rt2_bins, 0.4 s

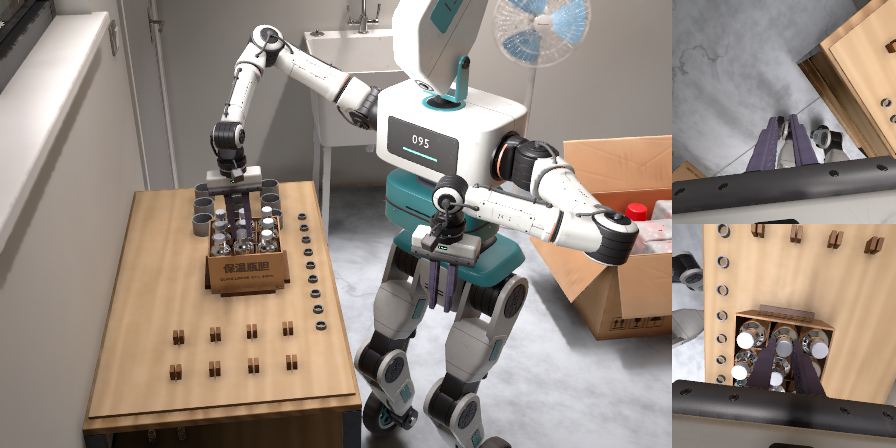R 428 -327 169, -2 5 -100, 78 -63 -5, 25. L 363 238 206, 0 0 -100, 36 -93 0, 20. Base. Camera 1409 944 1145, -62 -59 -51, -69 72 0

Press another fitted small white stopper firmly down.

0 127 131 128 121 125 128 255 128 128 128 128 128 128 216 128 128 128
